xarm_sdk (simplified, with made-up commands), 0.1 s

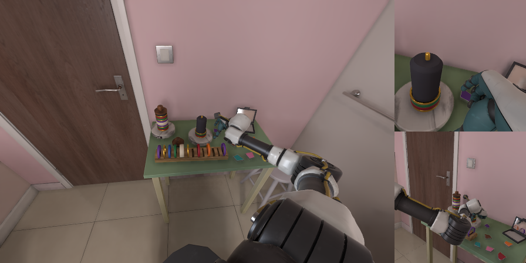R 492 -586 100, 37 18 -91, 67 -73 13, 56, tips 15 -2 125, 15 95 126, 6 43 74, -10 40 66, -21 39 60. Head -41 38. Camera 89 -63 650, 55 -52 -66, -66 -75 4
arm.set_servo_cartesian([491.9, -586.4, 100.0, 172.2, -23.1, 45.9])
arm.set_gripper_position(498)
arm.move_thumb(14.7, -1.9, 124.7)
arm.move_index(15.0, 95.4, 125.5)
arm.move_middle(6.1, 43.3, 73.9)
arm.move_ring(-9.9, 39.8, 65.7)
arm.move_little(-21.5, 39.0, 59.8)
head.move(-41.4, 37.9)

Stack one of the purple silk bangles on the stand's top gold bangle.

arm.set_servo_cartesian([472.5, -578.7, 104.3, 171.2, -13.1, 46.2])
arm.set_gripper_position(503)
arm.move_thumb(14.8, -1.9, 124.7)
arm.move_index(15.1, 95.9, 125.4)
arm.move_middle(6.1, 43.3, 74.0)
arm.move_ring(-9.9, 39.8, 65.1)
arm.move_little(-20.7, 38.9, 59.4)
